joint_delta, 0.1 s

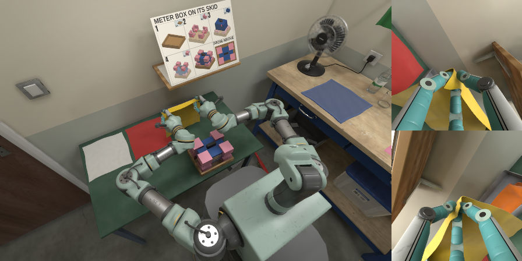R joints 82 30 -87 116 35 -104 -60, 657 -98 262, 98 1 -17, -17 0 -98, 0, tips 0 -9 148, 4 5 149, -7 5 149. L joints 79 30 -83 116 35 -105 -63, 657 98 261, 98 1 -17, 17 0 98, 1, tips 0 8 149, 5 -7 148, -6 -7 149. Torso joints 323. Base. Camera 15 277 993, 51 -29 -81, -50 -87 0

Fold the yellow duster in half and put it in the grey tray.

R500498501502502495501501t500512494i488490491m515491491 L500502501503500499501499t500488493i489510493m514512491 B516464501
